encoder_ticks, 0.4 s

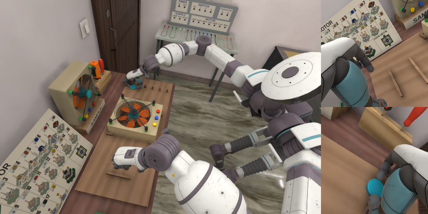R joints 131 73 -98 101 60 -64 57, 800 -503 832, 0 0 -100, 94 -35 0, 20, tips 24 30 133, 25 86 135, 9 54 85. L joints 138 46 -87 94 81 -69 31, 862 163 1017, 0 1 -100, -94 35 0, 45, tips 22 -13 152, 22 -103 153, 9 -54 92. Torso joints 268. Base. Camera 860 443 1697, -20 -64 -74, -98 17 11
3538,2873,938,3193,2734,1325,2694,20,24,30,133,25,86,135,9,54,85,3623,2567,1061,3119,2965,1265,2399,45,22,-13,152,22,-103,153,9,-54,92,268,0,0,2048

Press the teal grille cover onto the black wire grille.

3552,2873,930,3194,2739,1321,2691,5,25,37,131,26,78,132,9,54,79,3624,2568,1062,3119,2965,1264,2399,45,22,-13,151,22,-103,153,9,-54,92,267,0,0,2048
